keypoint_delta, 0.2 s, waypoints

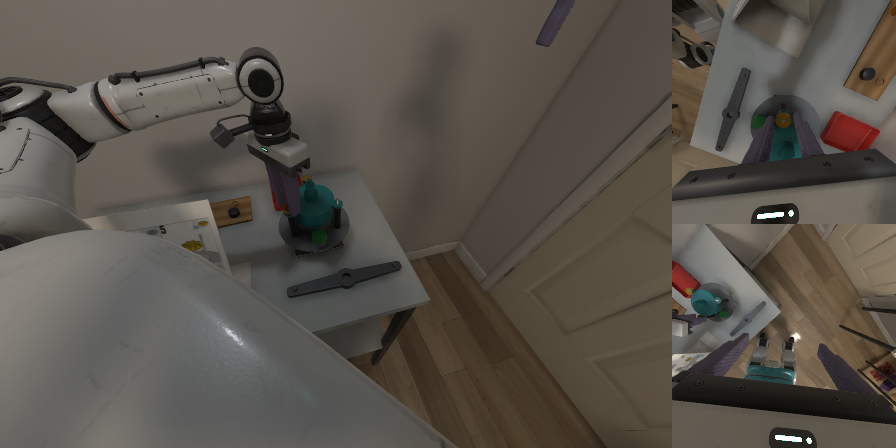R 237 28 206, 0 100 0, 82 0 -57, 128. L -110 358 382, 0 100 0, -75 0 66, 37. Base. Head 35 48. Camera 1363, 0 74 67, 100 0 0

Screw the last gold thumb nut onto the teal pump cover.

R500500500 L498484500500500500500500500 B500500500 E500500
